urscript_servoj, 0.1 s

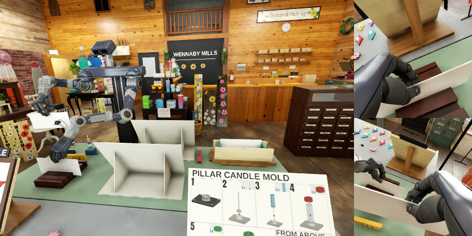R joints 76 98 -85 112 87 -48 48, 490 -218 1185, 6 37 -93, 100 0 6, 0, tips 14 42 123, 24 54 125, 6 54 126, -10 43 56, -22 42 51. L joints -5 51 -36 51 20 -54 42, 665 -52 969, 0 -34 -94, -100 -1 0, 0, tips 15 -42 124, 24 -53 125, 6 -53 125, -10 -40 61, -21 -40 55. Torso joints 698. Base. Camera 1370 741 1446, -94 -14 -30, -14 99 -3
servoj([1.3229, 1.7119, -1.4759, 1.9615, 1.5198, -0.8351, 0.8438]) # right
rq_move(255) # right
set_thumb([0.014, 0.042, 0.123]) # right
set_index([0.024, 0.054, 0.125]) # right
set_middle([0.006, 0.054, 0.126]) # right
set_ring([-0.010, 0.043, 0.056]) # right
set_little([-0.022, 0.042, 0.051]) # right
servoj([-0.0904, 0.8846, -0.6357, 0.8923, 0.3521, -0.9426, 0.7359]) # left
rq_move(255) # left
set_thumb([0.015, -0.042, 0.124]) # left
set_index([0.024, -0.053, 0.125]) # left
set_middle([0.006, -0.053, 0.125]) # left
set_ring([-0.010, -0.040, 0.061]) # left
set_little([-0.021, -0.040, 0.055]) # left
set_torso([0.698])
set_base([0.000, 0.000, 0.0000])

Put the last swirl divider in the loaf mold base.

servoj([1.3235, 1.7147, -1.4722, 1.9621, 1.5233, -0.8374, 0.8439]) # right
set_thumb([0.021, 0.077, 0.103]) # right
set_index([0.020, 0.036, 0.116]) # right
set_middle([0.004, 0.032, 0.112]) # right
servoj([-0.0616, 0.9179, -0.6491, 0.9724, 0.3753, -1.0399, 0.7457]) # left
set_thumb([0.020, -0.079, 0.102]) # left
set_index([0.019, -0.036, 0.116]) # left
set_middle([0.004, -0.035, 0.114]) # left
set_ring([-0.010, -0.040, 0.059]) # left
set_torso([0.697])
set_base([0.000, 0.000, 0.0001])
